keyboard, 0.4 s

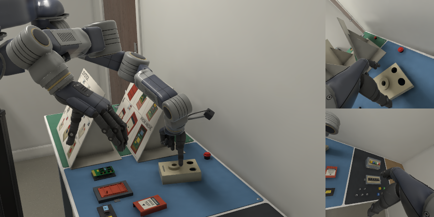R -156 344 773, 0 100 0, 99 0 -14, 96, tips 15 -12 123, 21 106 124, 4 106 125, -13 107 122, -28 104 102. L 28 583 1177, 0 100 1, 12 1 -99, 96, tips 16 12 123, 24 -104 125, 6 -106 125, -10 -40 66, -21 -39 59. Base. Camera 666, -1 34 94, 100 4 0

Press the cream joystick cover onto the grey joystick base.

L> a2 f9 w2 q1
